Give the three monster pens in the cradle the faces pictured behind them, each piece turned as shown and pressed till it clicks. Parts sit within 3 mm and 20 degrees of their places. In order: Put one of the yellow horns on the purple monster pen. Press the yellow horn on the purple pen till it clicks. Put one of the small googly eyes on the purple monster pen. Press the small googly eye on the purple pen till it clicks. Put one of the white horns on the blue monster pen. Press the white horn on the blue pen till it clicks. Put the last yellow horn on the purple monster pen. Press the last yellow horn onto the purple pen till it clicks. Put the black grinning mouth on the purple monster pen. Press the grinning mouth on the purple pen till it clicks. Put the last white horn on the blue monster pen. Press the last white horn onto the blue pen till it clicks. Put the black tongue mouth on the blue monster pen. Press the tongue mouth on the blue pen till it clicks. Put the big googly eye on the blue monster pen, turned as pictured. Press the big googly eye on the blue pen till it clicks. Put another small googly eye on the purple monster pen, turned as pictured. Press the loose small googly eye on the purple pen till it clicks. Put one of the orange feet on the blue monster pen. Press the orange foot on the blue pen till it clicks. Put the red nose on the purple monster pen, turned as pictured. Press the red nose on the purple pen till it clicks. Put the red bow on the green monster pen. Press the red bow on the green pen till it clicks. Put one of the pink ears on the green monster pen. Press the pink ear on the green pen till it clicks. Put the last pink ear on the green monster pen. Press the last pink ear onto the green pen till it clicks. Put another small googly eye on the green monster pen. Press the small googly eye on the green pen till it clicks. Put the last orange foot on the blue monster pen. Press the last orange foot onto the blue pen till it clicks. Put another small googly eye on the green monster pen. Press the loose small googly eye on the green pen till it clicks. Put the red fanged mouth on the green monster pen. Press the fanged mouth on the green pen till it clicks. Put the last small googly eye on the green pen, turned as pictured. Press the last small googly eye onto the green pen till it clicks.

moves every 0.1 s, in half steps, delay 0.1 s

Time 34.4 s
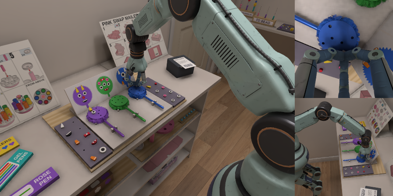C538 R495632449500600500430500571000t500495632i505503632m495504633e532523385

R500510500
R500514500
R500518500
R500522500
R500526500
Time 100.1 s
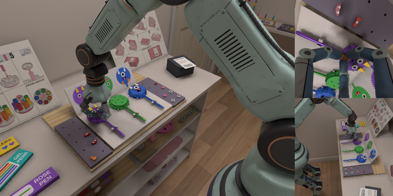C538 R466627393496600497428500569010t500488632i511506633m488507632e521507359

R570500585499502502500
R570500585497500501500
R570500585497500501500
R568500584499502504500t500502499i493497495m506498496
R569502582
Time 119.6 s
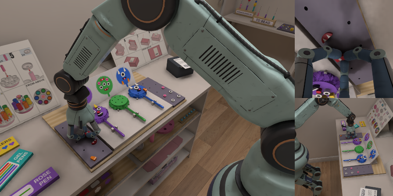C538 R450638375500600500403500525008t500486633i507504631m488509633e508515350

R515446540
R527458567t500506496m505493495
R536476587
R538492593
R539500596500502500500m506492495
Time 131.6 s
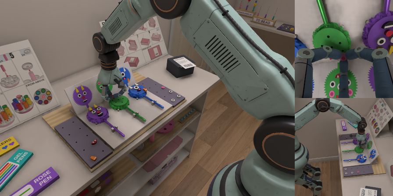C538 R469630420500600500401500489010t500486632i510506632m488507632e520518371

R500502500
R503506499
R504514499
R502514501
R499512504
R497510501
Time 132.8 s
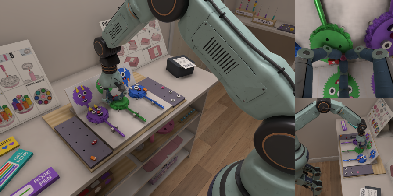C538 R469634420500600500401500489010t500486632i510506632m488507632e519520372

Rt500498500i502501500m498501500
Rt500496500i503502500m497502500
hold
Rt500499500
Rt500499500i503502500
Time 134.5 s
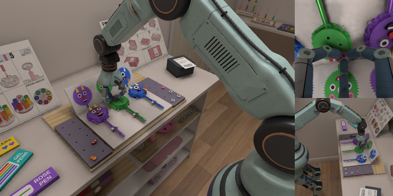C538 R469632420500600500401500489012t500486633i512507632m488507633e519519371

Rt500504500i496497500m505497500
Rt500505500i496497500m505497499
Rt500505500i496497500m504497499
R499500502t500505500i496498500
Rt500502498i497499498m503498497
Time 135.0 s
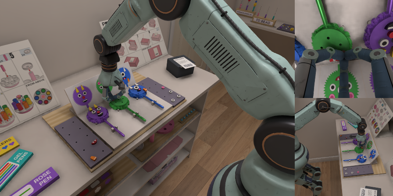C538 R469632420500600500401500489000t500492634i508504633m494504634e519519371

Rt500506495i492495494m509494493
Rt500514489i483490484m518489483
R500504500t500520483i476486474m525485473
R500508500i476487474m525484472
R500512500i476487475m524485474
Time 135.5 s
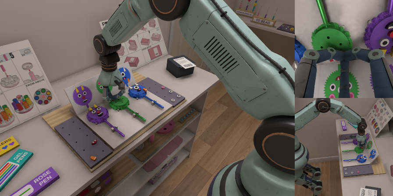C538 R469632421500600500401500489000t500494633i506503632m496504633e519519371

R500516500m523485474
R500520500
R500524500
R503526499
hold
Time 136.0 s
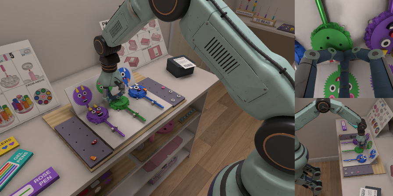C538 R469633421499600500401499489000t500495632i506502632m496504632e519520372

R500524500499500497500
hold
hold
R506498502t500515487i479489479m520487478
R516474509t500503494i491496490m508494490
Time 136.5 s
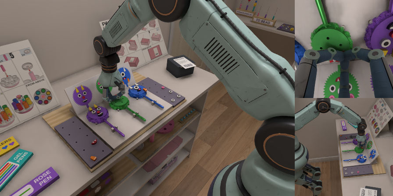C538 R469633421500600500401500489000t500495632i506502632m496504632e519519372

R544470528t500489500i507505499m491503499
R576478545t500484502i512509501m485507501
R592492556i512509503
R592498560t500492501
R593500558
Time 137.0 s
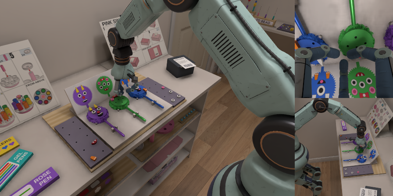C538 R486628431500600500401500489023t500479633i517510632m483509632e529514376

R595500557
R593500558
R595502559
R595504559
R592508556
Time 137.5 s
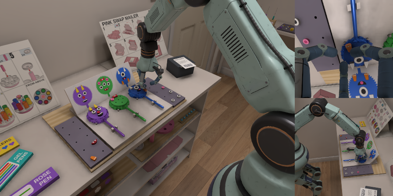C538 R509628445500600500401500489028t500478633i519511633m481511633e539514383

R578522547
R560538537
R533540521
R514534509
R504518501
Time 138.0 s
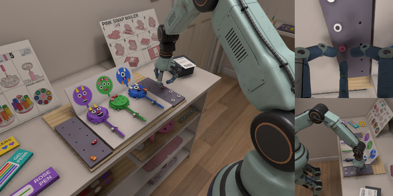C538 R527636456500600500401500489028t500478633i519511633m481511633e546521391

R500508500
hold
hold
R500512500t500506500i495497500m505497500
R498522499
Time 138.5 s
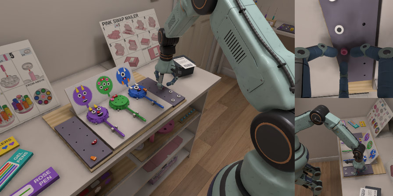C538 R528638457500600500401500489028t500478633i519511633m481511633e546522392

R498522499
R500516500t500504500i495497500m505497500
Rt500504500i495497500m505497500
R500502500t500504500i495497500m505497500
Rt500500499i499499499m501499499
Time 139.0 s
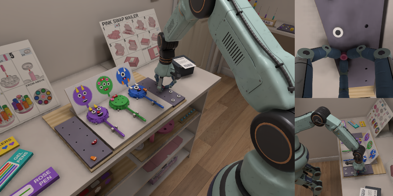C538 R527642457500600500401500489013t500485633i512507633m488507633e546524393

Rt500502498i496498497m504498497
Rt500504496i494496494m507497494
Rt500505496i493496494m508496494
R500498500i493496495
R500486500t500504498m506497496
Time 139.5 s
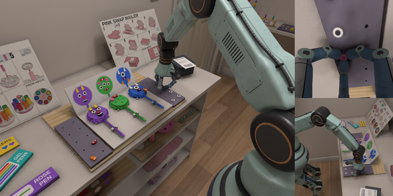C538 R527642457500600500401500489010t500486632i511506632m489506632e546524393

R500470500
R494450498
R484438491
R455446476
R427464459
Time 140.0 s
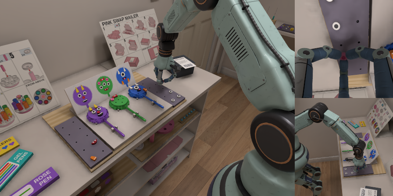C538 R525631455500600500401500489010t500486632i511506632m489506632e546518389

R410482451
R405494449
R403500447
R403500447
R405500448
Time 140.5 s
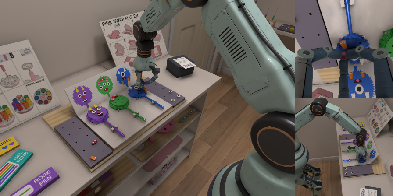C538 R498627440501600500401501489010t500486632i511506632m489506632e533514380

R407502448
R420502454
R434504463
R455512476
R475518486
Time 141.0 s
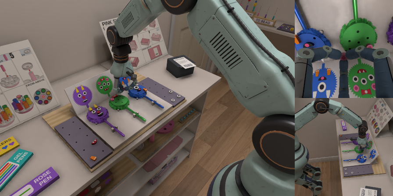C538 R478629429501600500401501489010t500486632i511506632m489506632e524517375

R489512495
hold
hold
hold
R501508498m506496496
R501516498
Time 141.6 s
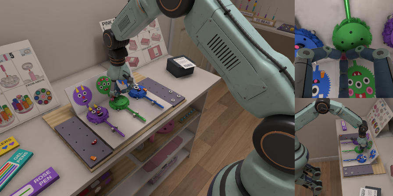C538 R477631428500600500401500489010t500486632i511506632m489506632e523518375

R500518500
R499512502
R499510502
R500508500
hold
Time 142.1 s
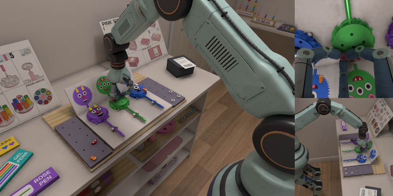C538 R477634429500600500401500489010t500486632i511506632m489506632e522520376

R500502500
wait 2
Rt500503498i495497497m504497497
Rt500501499i498499499m502499499
Rt500499500i501501500m499501500
Rt500497500i502502500m498502500
Ri502501500m498501500
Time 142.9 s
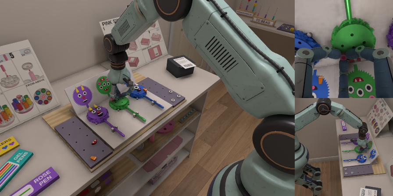C538 R477634429500600500401500489012t500485632i512506632m488506632e522521376

hold
R500498500t500501500
R500490500t500501500i501501500m499501500
R500484500
R500488500t500499500
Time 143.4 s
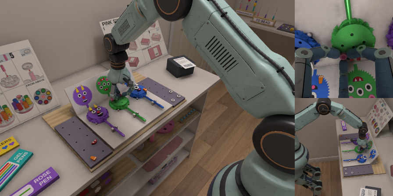C538 R477634429500600500401500489016t500484632i514508632m486507632e522520376

hold
hold
Rt500505500i496498500m504498500
hold
Rm504498500
Rt500504500i496498500m504498500
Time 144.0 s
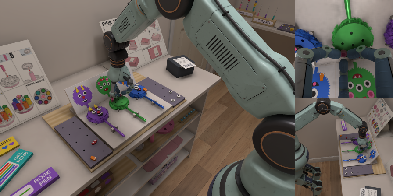C538 R477632429500600500401500489012t500486632i512507632m488507632e523519375

Rt500504500i496498500m504498500
Ri496498500m504498500
Rt500504500i496497500m504498500
Rt500504500i496497500m504498500
Rt500504500m504498500
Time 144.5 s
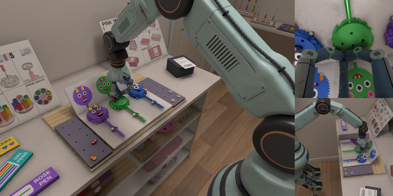C538 R477632429500600500401500489000t500492633i507504633m493504633e523519375

R502500501t500502499i497498498m504498498
Rt500503498i496497497m505497497
Ri495497496m505497496
R500502500
R500506500
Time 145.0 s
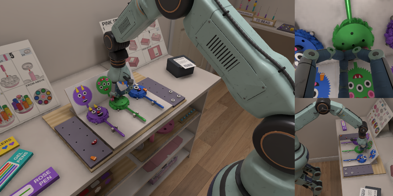C538 R477632429500600500401500489000t500493633i507504634m493504634e523519375

R500510500
R500514500
R501520498
R501524498t500509494i487493490m513493490
R503526499t500516488i479488480m521488480
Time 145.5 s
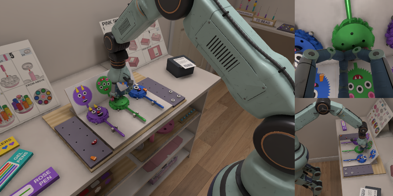C538 R477633429500600500401500489000t500493632i507504632m493503632e523520376

Rt500519485i475486475m525486475
Rt500518486
Ri477486477
hold
R503518499t500517487m524486477
R506496500498504499500t500510492i485491485m516491485
R518474502498508499500t500495499i501500496m500500496
R551468510500518500500t500484503i513507501m488507501
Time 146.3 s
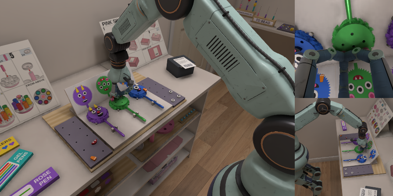C538 R478632429500600500400500491000t500494631i505503631m494503632e524518375

R588478515500528500500t500484502i514508502m486508502
R606492516500532500500
R610498517501534498500
R610500517501534498500
R610500517501534498500
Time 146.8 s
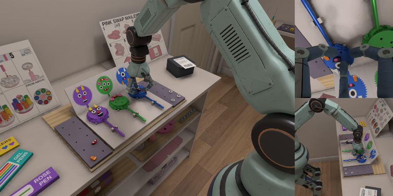C538 R502628433500600500402499518028t500478632i519511633m481511633e537508376

R612500518498532499500
R610500517498532499500
R609504519501534498500
R606508516501534498500
R590524513501530498500
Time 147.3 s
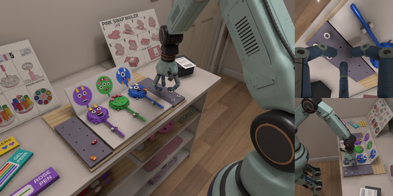C538 R529629437499600500411499545029t500477632i519511633m480511633e548505379

R568538511501524498500
R537540507501516498500
R516534503500512500500
R504520501500506500500
hold
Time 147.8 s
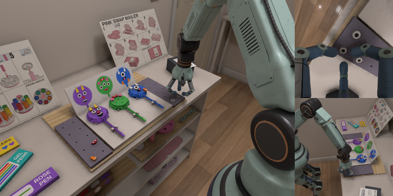C538 R545637440500600500422500562029t500477632i519511633m480511633e554508384

hold
hold
R500512500t500506500i495497500m505497500
R500524500
R500524500m505497500
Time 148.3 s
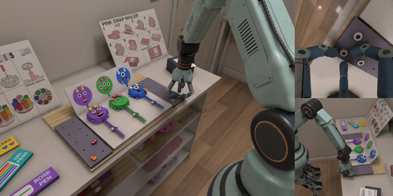C538 R545640440500600500422500562024t500480633i518510633m482510633e553509385

R500516500t500504500i495497499m505497499
Rt500503500i495497499m505497499
Rt500504500i496497500m505497500
Rt500499500i499500500m501500500
Rt500501498i497498497m503499497
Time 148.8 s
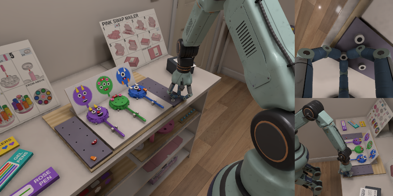C538 R545642440500600500422500562013t500485633i513507633m488507633e553511387

Rt500503497i494497495m506497495
Rt500505497i493496495m507496495
R500498500i494497496
R500488500
R500474500
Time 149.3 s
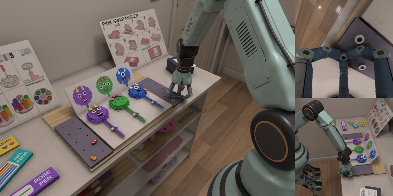C538 R545641440500600500422500562011t500485632i512506632m488506632e553511387

R498456499
R489442496
R460444488
R429456480
R410476474
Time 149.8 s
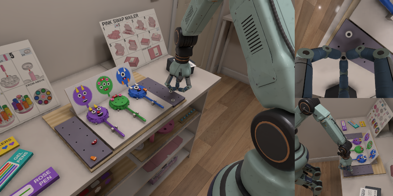C538 R537628437500600500422500562011t500485632i512506632m488506632e551503379

R404492470
R403500470
R403502470
R403500470500500500500
R403500470
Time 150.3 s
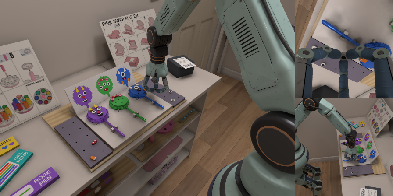C538 R513627430500600500422500562011t500485632i512506632m488506632e542504375

R401502469
R401502469
R403500470
R406500471
R418502475
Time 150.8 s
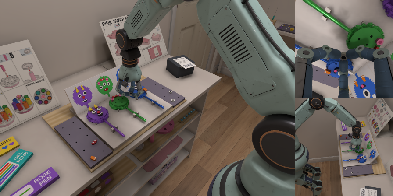C538 R487627422501600500422500563011t500485632i512506632m488506632e529508371

R433506479
R456512486
R477516493
R492510498
R498504499
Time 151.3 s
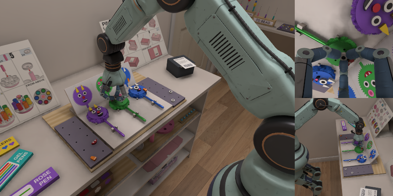C538 R473630417500600500422500563011t500485632i512506632m488506632e522514369

hold
hold
R501508498
R499516497
R498518499t500504497m505496496
R499512502
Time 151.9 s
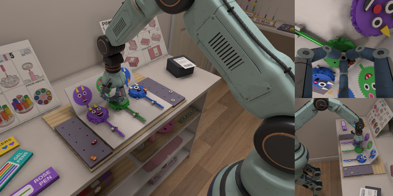C538 R473632417500600500422500563011t500485632i512506632m488506632e521516370

R501508503
R502508501
hold
hold
hold
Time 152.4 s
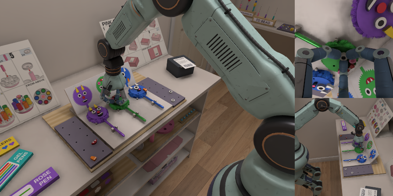C538 R473634417500600500422500563011t500486631i512507632m488506632e520516370

Rt500502499i497498498m503498498
Rt500499500i500499500m501500500
Rt500498500i502501500m498501500
Rt500497500i502501500m498501500
hold
Rt500499500
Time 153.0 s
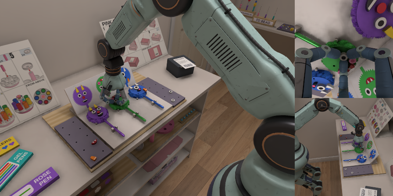C538 R473634417500600500422500563016t500483632i514508632m487507632e520516370

R500496500
R500488500m499501500
R500486500i501501500m499501500
hold
hold
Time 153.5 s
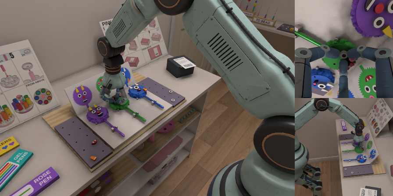C538 R473632417500600500422500563017t500482632i514508632m486508632e521515370

Rt500500501i501501501m499501501
hold
Rt500505501i496498501m504498501
hold
Rt500505500i496497500m505498500
Rt500505500i495497500m505498500
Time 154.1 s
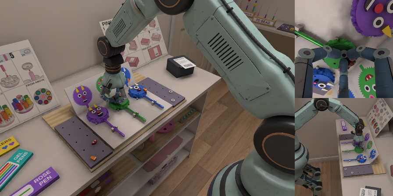C538 R473632417500600500422500563010t500487633i512507633m488506633e521515370

Rt500505500i495497500m505497500
Rt500504500i495497500m505497500
Rt500505500i495497500m505497500
Rt500502499i497498498m503498498
R499500502t500504497i494497495m506497495
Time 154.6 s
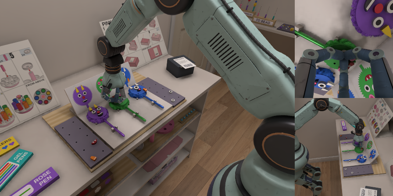C538 R473632417500600500422500563000t500492634i507504634m493504634e521515370

Rt500504497i495497496m505497496
hold
hold
R500502500
R500508500
R500512500
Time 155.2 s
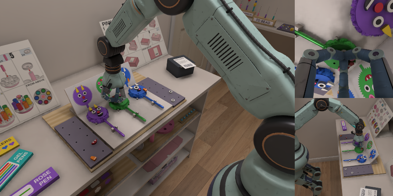C538 R473632418500600500422500563000t500493633i507504633m493503633e521516370

R501516498t500503499
R501522498t500509494i487493490m513493490
R500524500t500516488i479488480m521489480
R501526498t500519485i475486475m525487475
hold
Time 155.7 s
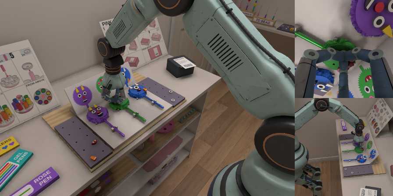C538 R473633418499600501422499563000t500494631i505503631m494503631e521516370

R501524498
Ri477486477
hold
R501510496t500515488i480488480m521488480
R500484492499498497500t500503495i492495491m509495491
R495470469498494499500t500489501i507504499m493504499
